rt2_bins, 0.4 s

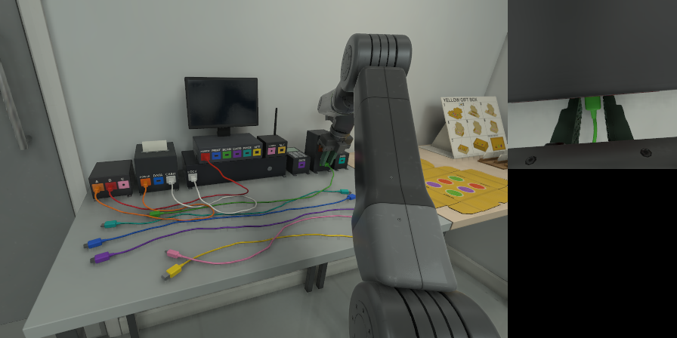R 719 -325 850, 34 0 -94, 3 -100 1, 22. Base. Camera -60 241 1195, 87 -31 -39, -32 -95 3

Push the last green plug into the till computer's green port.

0 102 153 157 128 128 159 203 128 128 128
